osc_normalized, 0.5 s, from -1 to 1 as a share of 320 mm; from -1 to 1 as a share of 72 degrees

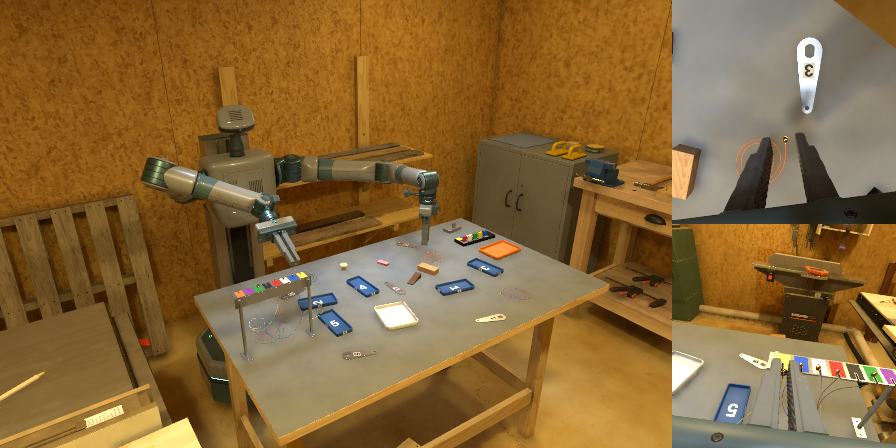R 796 -100 228, 91 0 -41, 0 -100 0, 9. L 630 568 56, 0 0 -100, -67 74 0, 30. Base. Camera 1998 -636 909, -80 46 -39, 51 86 -3

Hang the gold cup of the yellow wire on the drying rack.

[0.077, 0.001, -0.017, 0.000, 0.000, 0.000, 0.90, 0.001, 0.000, -0.001, 0.000, 0.000, 0.000, 0.53, 0.000, 0.000, 0.000]
